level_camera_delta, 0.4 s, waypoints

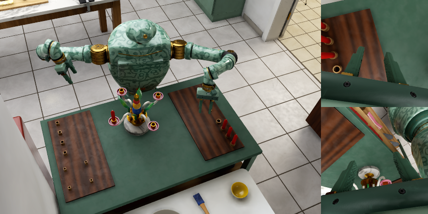R -433 1268 1218, 34 94 -3, 11 0 99, 70. L 295 1311 1035, -6 87 -49, -100 -1 10, 40. Base. Camera 1509, 3 78 63, 100 -4 0

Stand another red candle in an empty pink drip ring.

R500500500500500500500 L615533509500482500500
